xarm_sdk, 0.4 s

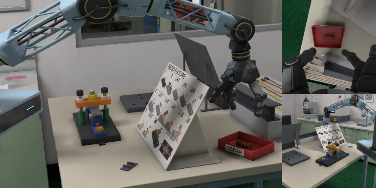R 909 329 157, 8 11 -99, -83 55 0, 82, tips 0 -53 176, 30 124 157, 0 52 178, -30 125 157. Base. Camera 1054 -1181 642, -31 91 -27, 95 31 -4
arm.set_servo_cartesian([909.1, 329.2, 157.4, -179.8, 7.7, -123.7])
arm.set_gripper_position(460)
arm.move_thumb(0.0, -53.4, 176.1)
arm.move_index(30.3, 124.4, 157.1)
arm.move_middle(0.0, 52.3, 178.3)
arm.move_ring(-30.3, 124.5, 157.1)
base.move(0.0, 0.0, 0.0)

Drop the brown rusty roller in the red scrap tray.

arm.set_servo_cartesian([892.7, 324.2, 270.0, -179.5, 6.7, -123.6])
arm.set_gripper_position(501)
arm.move_thumb(0.0, -58.0, 176.0)
arm.move_index(30.3, 124.3, 157.2)
arm.move_middle(0.0, 55.2, 178.2)
arm.move_ring(-30.3, 125.0, 157.3)
